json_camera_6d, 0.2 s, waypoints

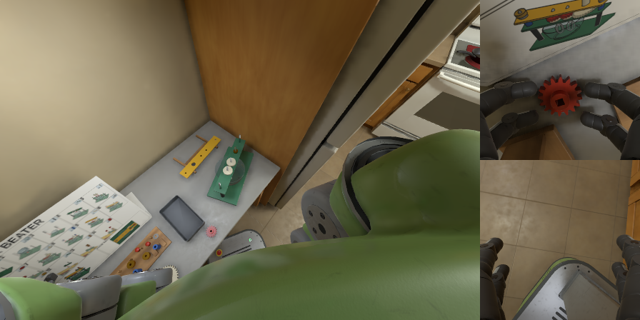R 313 692 865, 37 69 62, -49 71 -50, 126, tips 18 -74 147, 18 74 147, -18 74 147, -18 -74 147. L -613 525 618, 0 50 86, 92 -35 20, 46, tips 19 31 130, 18 -31 130, -18 -31 131, -18 31 130. Base. Head -20 60. Camera 1661, 0 -50 -87
{"right": {"position": [0.313, 0.692, 0.865], "rotation": [0.786, 0.120, -0.607, -0.495, 0.710, -0.501], "gripper": 0.126, "thumb": [0.018, -0.074, 0.147], "index": [0.018, 0.074, 0.147], "middle": [-0.018, 0.074, 0.147], "ring": [-0.018, -0.074, 0.147]}, "left": {"position": [-0.613, 0.525, 0.618], "rotation": [-0.401, -0.791, 0.461, 0.916, -0.349, 0.198], "gripper": 0.046, "thumb": [0.019, 0.031, 0.130], "index": [0.018, -0.031, 0.130], "middle": [-0.018, -0.031, 0.131], "ring": [-0.018, 0.031, 0.130]}, "base": [0.000, 0.000, 0.000], "head": [-0.348, 1.048]}

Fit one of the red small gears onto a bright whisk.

{"right": {"position": [0.313, 0.691, 0.865], "rotation": [0.786, 0.119, -0.607, -0.495, 0.710, -0.502], "gripper": 0.126, "thumb": [0.018, -0.074, 0.147], "index": [0.018, 0.074, 0.147], "middle": [-0.018, 0.074, 0.147], "ring": [-0.018, -0.074, 0.147]}, "left": {"position": [-0.612, 0.533, 0.631], "rotation": [-0.408, -0.789, 0.460, 0.913, -0.355, 0.202], "gripper": 0.047, "thumb": [0.019, 0.031, 0.130], "index": [0.018, -0.032, 0.130], "middle": [-0.018, -0.032, 0.131], "ring": [-0.018, 0.031, 0.131]}, "base": [0.000, 0.000, 0.000], "head": [-0.348, 1.048]}
